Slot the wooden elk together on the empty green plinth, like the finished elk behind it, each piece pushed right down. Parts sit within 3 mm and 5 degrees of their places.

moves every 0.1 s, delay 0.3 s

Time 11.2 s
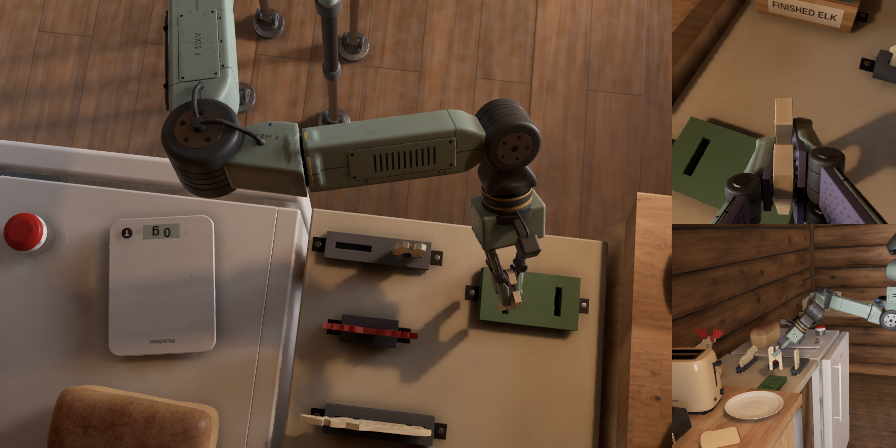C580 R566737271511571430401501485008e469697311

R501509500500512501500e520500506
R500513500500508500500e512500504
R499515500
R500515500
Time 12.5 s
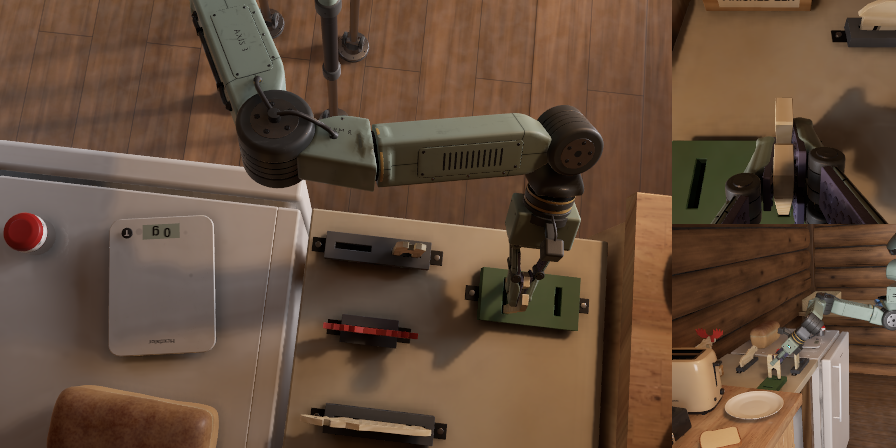C580 R570745271492571430401500512008e484699314

R500511501
R500511500
R500508500
R500504500
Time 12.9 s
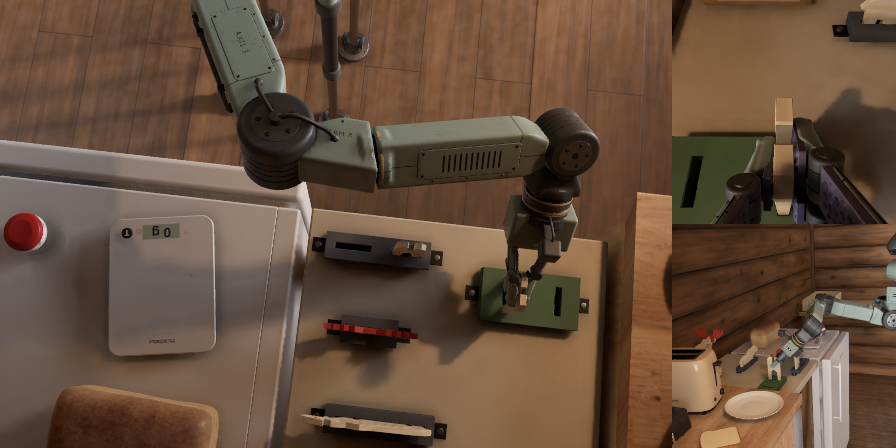C580 R569749271492571430401500512008e484701314

hold
hold
R500503500500500500523
hold
hold
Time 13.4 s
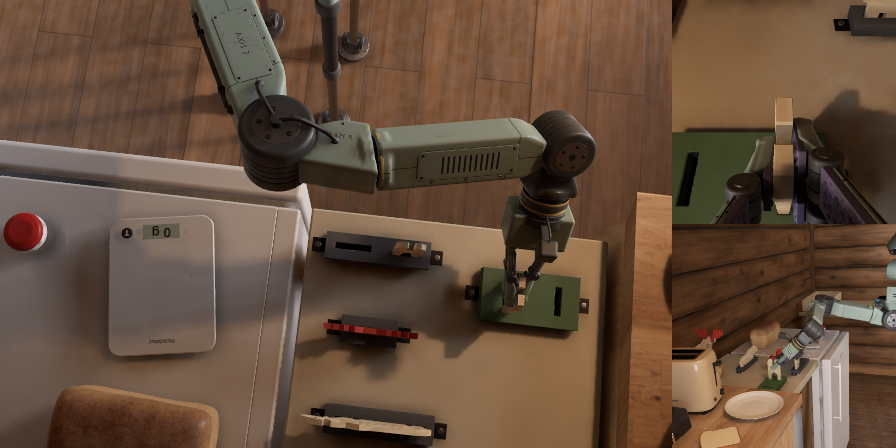C580 R569750271492570429401500512008e484702313

hold
hold
hold
R500495501
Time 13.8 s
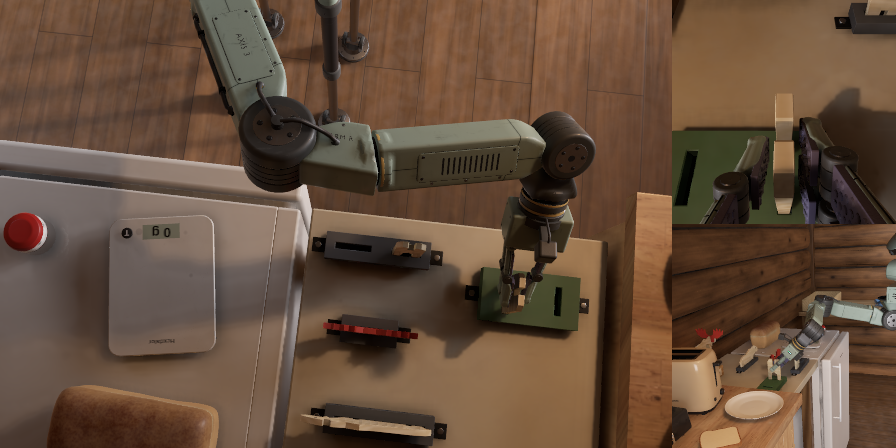C580 R569751271492570429401500512028e484702313

R500487502499500500500
R500475503498500500500
R501462505497500501500
R499455507497498501500
